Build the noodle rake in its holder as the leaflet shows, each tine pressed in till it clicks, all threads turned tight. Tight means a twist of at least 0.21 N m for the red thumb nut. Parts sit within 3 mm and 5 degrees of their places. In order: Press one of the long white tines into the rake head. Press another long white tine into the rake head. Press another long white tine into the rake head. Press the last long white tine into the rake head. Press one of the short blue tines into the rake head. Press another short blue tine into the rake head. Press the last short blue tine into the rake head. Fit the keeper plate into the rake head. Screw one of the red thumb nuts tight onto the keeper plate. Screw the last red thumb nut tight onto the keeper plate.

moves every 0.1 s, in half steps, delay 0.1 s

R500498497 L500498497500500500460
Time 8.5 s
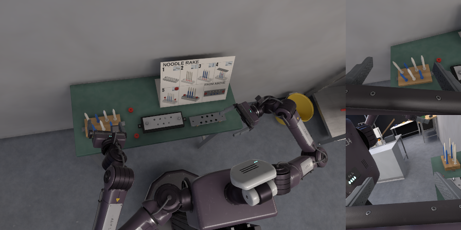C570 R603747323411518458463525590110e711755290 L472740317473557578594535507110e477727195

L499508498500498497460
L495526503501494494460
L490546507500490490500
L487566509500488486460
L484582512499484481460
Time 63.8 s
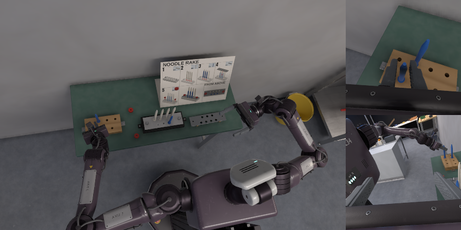C570 R603747323411518458463525590110e711754290 L447809336467567566590500545011e464735218

hold
hold
L500486497
L502466496
L510450497
L525442497500502500500
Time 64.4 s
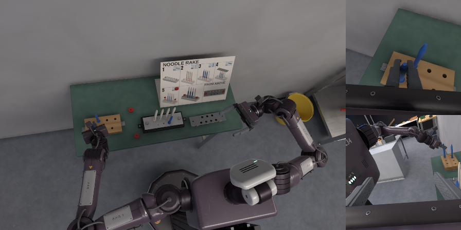C570 R603747323411518458463525590110e711754290 L448805336467567566590500545011e464735216

L550450498500504500500
L580468499500506500500e500504503
L599482501500508500500e497506512
L607486502500508500500
L608488504500508500500
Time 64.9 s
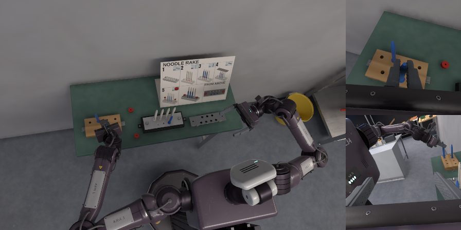C570 R603747323411518458463525590110e711754290 L470795336471567568592500539011e464735216

L607490505500510500500
L606492508500510500500
L609494511500508500500
L606496515500508500500
L606500518500508500500
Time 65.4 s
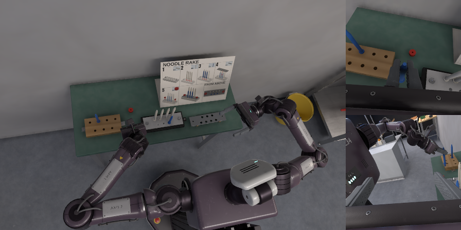C570 R603747323411518458463525590110e711754290 L500793339477567571595500531011e459732239

L606502521500508500500e512468668
L605504523500508500500e534464682
L603504527500508500500
L606508528499508498500e580472664
L596512525499506498500e593458637
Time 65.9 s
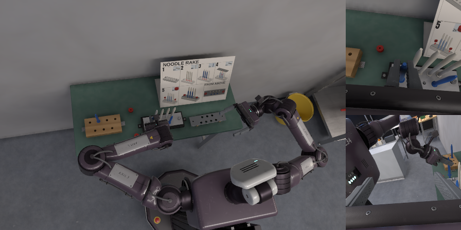C570 R603747324411518458463525590110e711754290 L526794345482567572597500524011e466726276

L581514521500506500500e590456603
L554522513e568468564
L525530504500502500500e539490534
L507524500e514502512
L500512497e501504502
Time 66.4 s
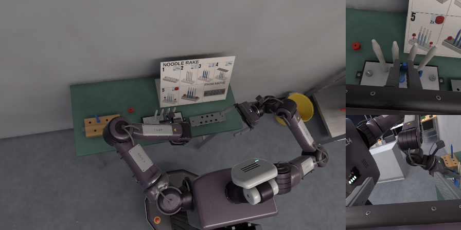C570 R603747324411518458463525590110e711754290 L542801350485567573598501520011e487717301

Le496504498
hold
hold
hold
L499502498
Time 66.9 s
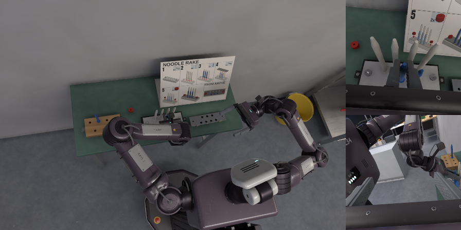C570 R603747324411518458463525590110e711754290 L542801350485567573598500520011e487718301

L499506498
L500508497
L500508497
L499510496
L499510496
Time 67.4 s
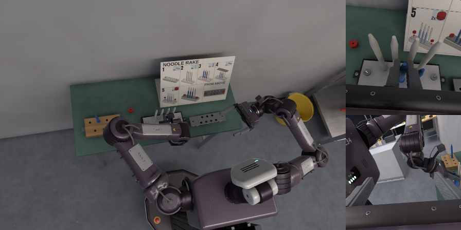C570 R603747324411518458463525590110e711754290 L541804350485567573598501520011e487720302

L499510498499500498500
L499510498
L500510497
L500510497
L500510497
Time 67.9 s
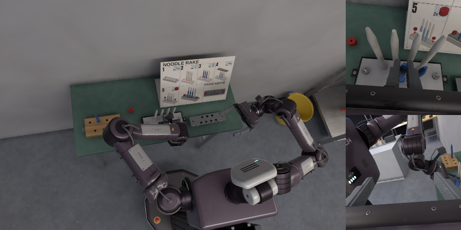C570 R603747324411518458463525590110e711754290 L541807350485568572598500520011e487721302

L500508497
L500508497
L500512497
L500518497
L498522497
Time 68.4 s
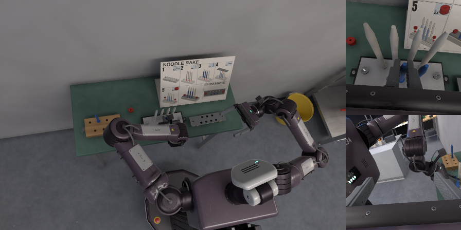C570 R603747323411518458463525590110e711754290 L542808350485567573598500520011e487722302

L499498498499500498500
L499498498497500500500
L502498499
hold
hold
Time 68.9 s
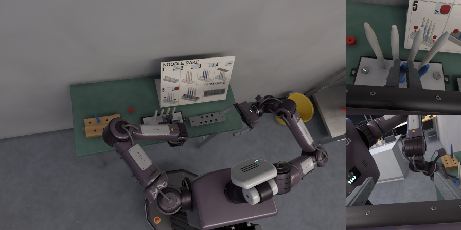C570 R603747324411518458463525590110e711754290 L541808350485567573598500520011e487723302

hold
L500498497500500500510
hold
hold
hold
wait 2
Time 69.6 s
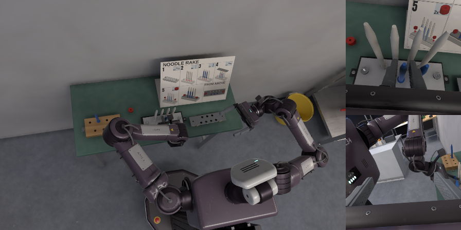C570 R603747324411518458463525590110e711754290 L542808350485567573598500520021e487723302

L501494492
L503484480
L504474468499500498503e510486507
L500468458499498498500e524468513
L485476459500492500500e530464515
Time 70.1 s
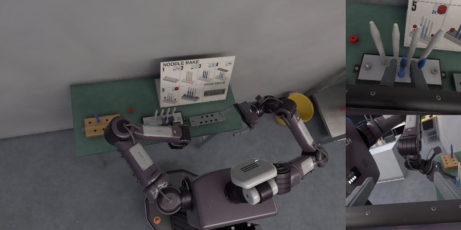C570 R603747324411518458463525590110e711754290 L542803344485567572598499520024e489719303

L461498469501484502500e525470511
L434514480501478502500e509472499
L410516488500476500500e462490468
L397508493500478500500
L393492498500486500500
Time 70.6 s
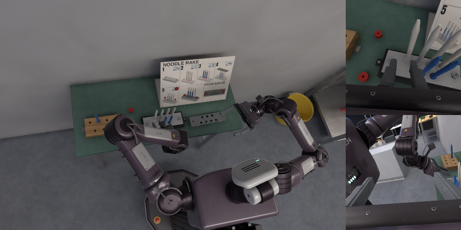C570 R603747324411518458463525590110e711754290 L523805340472567569592500538024e483714297

L397480500500492500500
L402476501
L409478503e429534327
L416484503501500502500e456562342
L422490501e478590356
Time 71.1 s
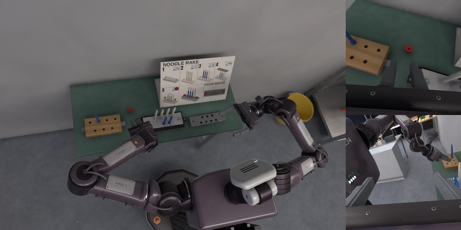C570 R603747323411518458463525590110e711754290 L499800341469567568591500542024e462717260

L414496500500500500500e498598366
L404498500500498500500
L395502494e518542418
L399502496501498502500e515516445
L402506496e508494467
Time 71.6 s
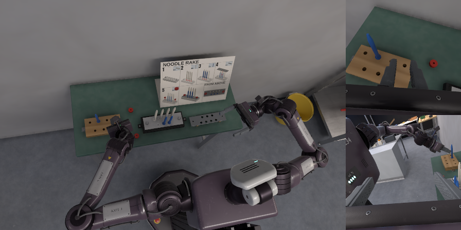C570 R603747323411518458463525590110e711754290 L473800341468567567590500544024e461738227

L408508502500498500500
L426520513
L448532530
L470536534
L484530529
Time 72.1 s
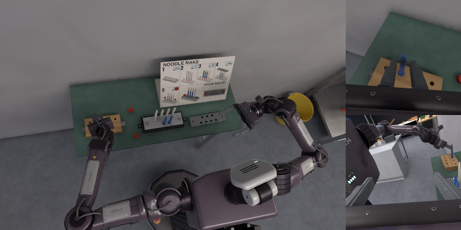C570 R603747323411518458463525590110e711754290 L452806346467567566590500545024e461736226

L494516516
hold
hold
hold
L502498499501500502476
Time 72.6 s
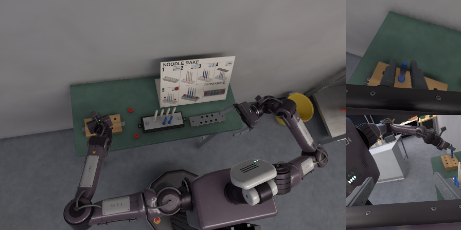C570 R603747323411518458463525590110e711754290 L450809349467567566589500545024e460734232

hold
L502500499500500500500
hold
hold
hold
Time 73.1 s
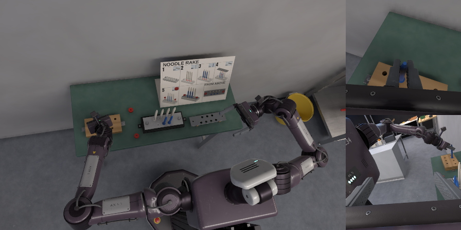C570 R603747323411518458463525590110e711754290 L450810349467567567589500545011e460734232

L500496497
L500482497
L503462498
L513448498
L528438502
L555448505
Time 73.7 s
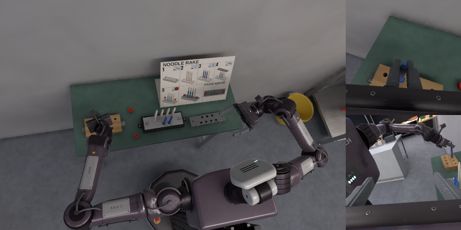C570 R603747323411518458463525590110e711754290 L452803349467567567590500545011e461735229

L585464508500502500500
L603474510
L607478509500502500500
L608478507500504500500
L607482502500506500500
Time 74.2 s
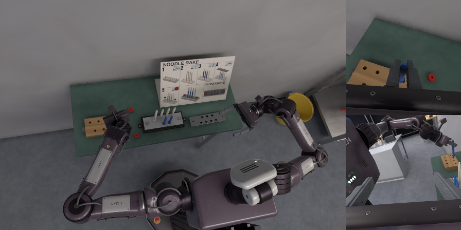C570 R603747323411518458463525590110e711754290 L474793351468566567590500543011e459731238

L609486498500506500500
L610492495499508498500
L608502487497510500500e522468600
L605510479500514500500e524472596
L605518475500516500500e533482592
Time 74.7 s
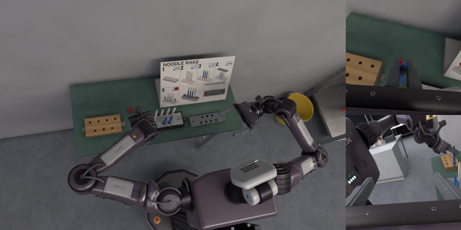C570 R603747324411518458463525590110e711754290 L507791350474567570594500535011e463723267

L603524473500518500500e541492596
L592524488500516500500e548496591
L576524507499512498500e547502580
L551526513499508498500e532510548
L522532507e513516522
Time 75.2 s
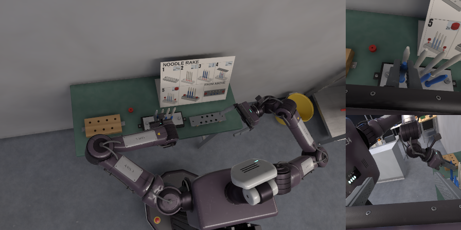C570 R603747323411518458463525590110e711754290 L531797347483567573597500522011e473722287

L504524499
L499508496
hold
hold
hold
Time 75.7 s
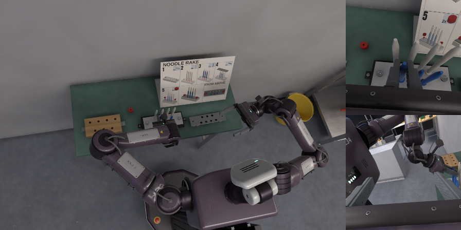C570 R603747323411518458463525590110e711754290 L533802348485567573598500521011e475724290

L502500499
L500504500
L499508498
L499508496
L499510496
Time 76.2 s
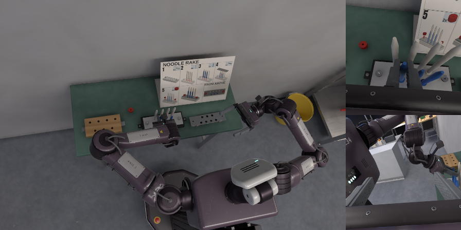C570 R603747324411518458463525590110e711754290 L534803349485567573598500521011e475725290

L499510498
L499510498
L500510497
L500508497
L500508497
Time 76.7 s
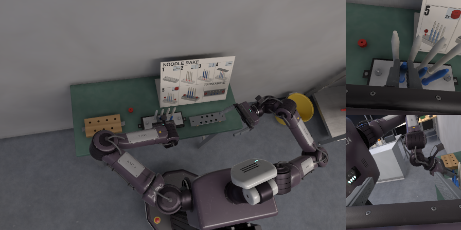C570 R603747324411518458463525590110e711754290 L533806349485567573598500521011e475726290

L500510497
L500510497
L502508499
L500510497
L500514497
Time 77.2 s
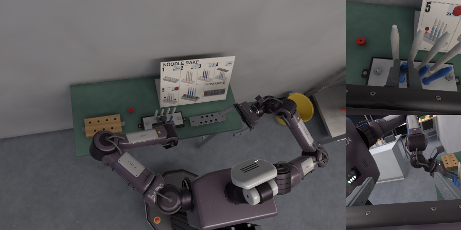C570 R603747323411518458463525590110e711754290 L534808349485567573598500521011e475727290

L499520498500500500500
L498500501
L499500498
hold
hold
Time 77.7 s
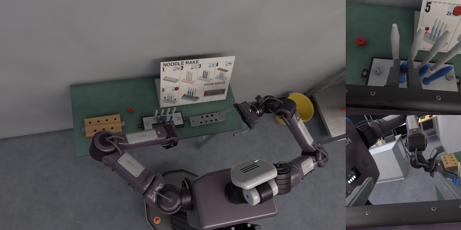C570 R603747324411518458463525590110e711754290 L533809349485566573598500521011e474728290

hold
hold
R500502497500500500466 L502500499499500498510
R503518505503500498500
R506538515505502494500 L502498496
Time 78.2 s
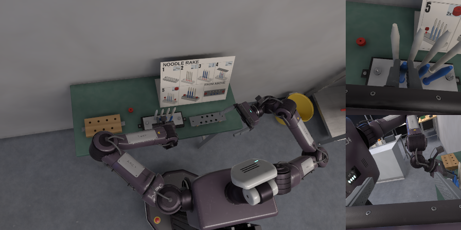C570 R603748324411518458463525590110e711754290 L533809349485566573598500521011e474728290

R510562527510504490500 L506486484498500501500
R514580537513504488500 L507472468
R516592540515504487500 L499458461
R515596541514504485500 L487450465500498500500e499468496
R514596544514504485500 L461452486500496500500e471464452
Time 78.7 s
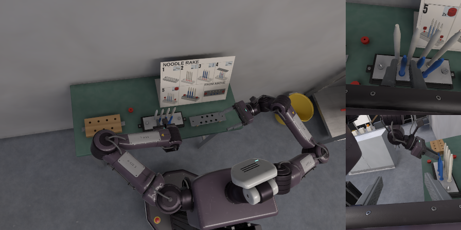C570 R607768334412531464468518593076e711751292 L534802342485567573598500520021e475727291

R515596546516504484500 L433460513500494500500
R513596542516504484500 L421482537500492500500
R513596542516504484500 L417502552502492499500
R515596546517506486500e485508520 L422514553503492500500
R518596546515506487500e483508522 L425516543503492500500
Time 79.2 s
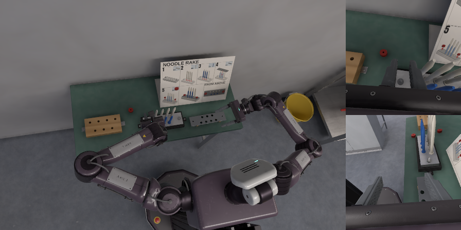C570 R611798348417549474474508596076e706755300 L513798352479566572596500528021e463726267

R520592545514504485500 L418502519503492500500
R515582538512504486500 L407484493503490500500
R510560527510504490500 L402472469503490500500
R507540517508502494500 L405466457503490500500
R505520507505502497500 L412462452500490500500
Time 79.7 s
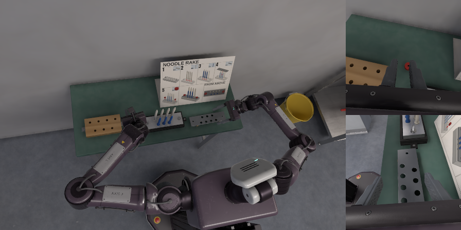C570 R615817357421559481477501597076e702758304 L490795351473565571594500535021e459729248

L416458452500490500500
L418458448501490502500e521534409
L422456445501492502500
L424458446502492499500
L431462448500492500500
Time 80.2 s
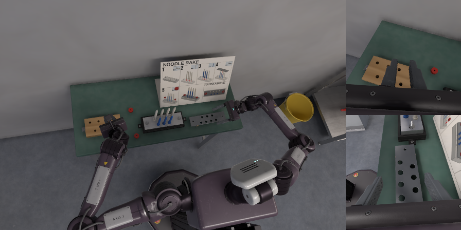C570 R616819358422560482478500598076e701759304 L467783337467564569590500543021e464738219

L449470460501494502500
L467478474501496502500
L484488487
Le500504503
hold
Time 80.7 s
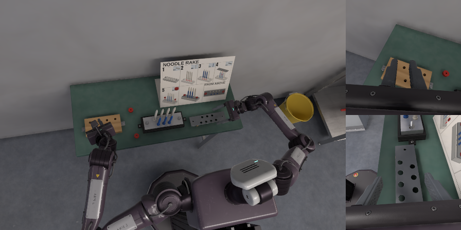C570 R616819358422560482478500598076e701759304 L457777330464564568589500547021e469743209

hold
hold
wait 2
R502498496
hold
hold
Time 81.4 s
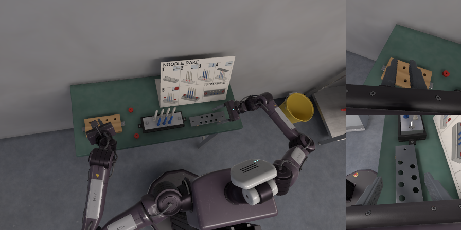C570 R616819358422560482478500598076e701759304 L457777330464564568588500547021e469743209

hold
R491510501502500499496
R482522503
R478536503
R480544502
R488540501
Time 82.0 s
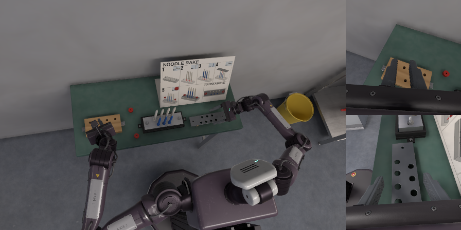C570 R611827359422560482478500597072e697762306 L457777330464564568588500547021e469743209

R497528500
R502514499
hold
hold
hold
R502498499500500500460
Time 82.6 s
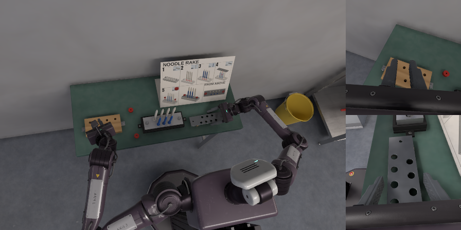C570 R611831359422560483478500598072e696764307 L457777330464564568588500547021e469743209

R502498499500500500460
R500498497500500500460
R500498497500500500460
R502500499500500500460
R502500499500500500490
R502488499500500500490
R502470499500500500490
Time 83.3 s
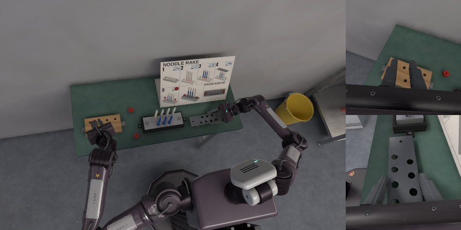C570 R611831359422561482478500598058e696764307 L457777330464564568588500547021e469743209

R503452500500504500500
R507444503501514502500
R509450506501524502500
R513464511500532503500
R512474513500534503500
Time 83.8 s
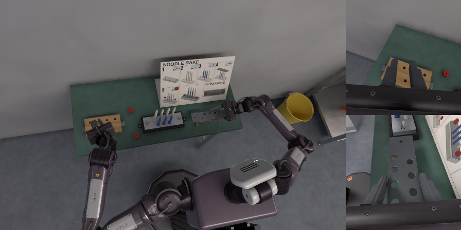C570 R612819360421561493492500600058e704759299 L457777330464564568588500547021e469743209

R512478513501536502500
R514480512501536502500
R515480511501536502500
R515480511500534500500
R515480511498534501500
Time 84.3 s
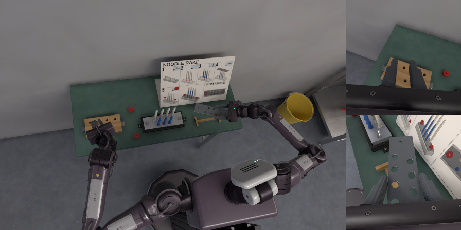C570 R616814364424561521527499596058e712754288 L457777330464564568588500547021e469743209

R516480513501536502500
R516482513501536502500
R516482508501534502500
R516480508501532502500
R513482508500526500500
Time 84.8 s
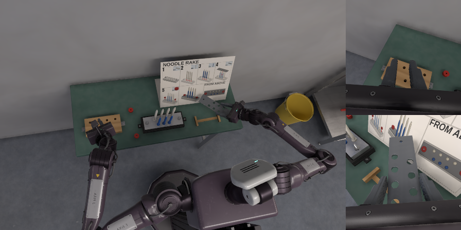C570 R620810368435561546558500582058e716747283 L457777330464564568588500547021e469743209

R511488505500518500500
R507492503501512502500
hold
hold
hold
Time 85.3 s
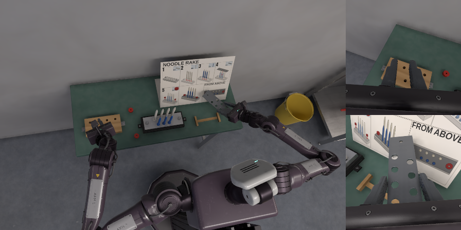C570 R622808370441560554568500574058e716745282 L457777330464564568588500547021e469743209

B500501499
B498505497
B496511493
B494518489
B493523485
B491528482
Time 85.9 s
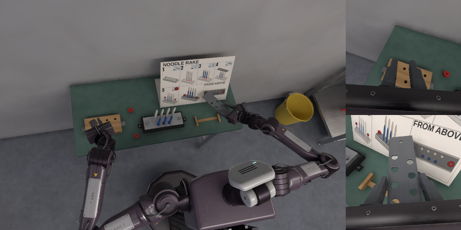C570 R621808367442560555569500572058e713745277 L455777330465564569589500545021e464743209

B490534478
B488539475
B487543472
B486548470
R498496497 B485552467
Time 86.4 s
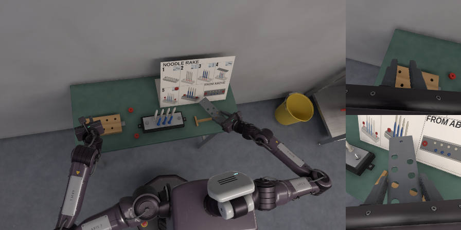C570 R614808355447560560575500566058e697745258 L445777334472564571593500537021e444743212

B484555465
B483558463
B483561461
B482563459
B481564458
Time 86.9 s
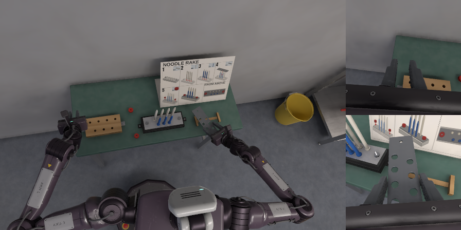C570 R600808338456560567584500555058e670745230 L430777340482564575597500523021e412743220

B481565458
B481566458
B481566458
B481566458
B482565458
